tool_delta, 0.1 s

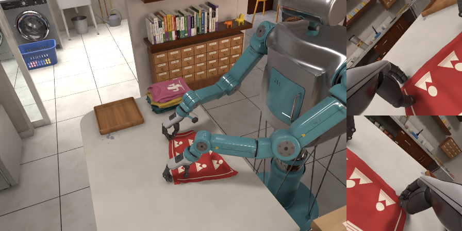R -69 884 976, -1 100 0, -99 -1 -10, 0, tips 15 45 122, 22 56 125, 4 52 123. L -44 884 731, 0 100 1, 99 0 10, 46, tips 15 -16 125, 21 -76 125, 4 -77 125. Base. Camera 899, -4 61 79, 100 7 0

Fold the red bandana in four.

R499499505501499500500t504522489i498481491m501494498 L499501504500500500470t502475494i499515497m500508498
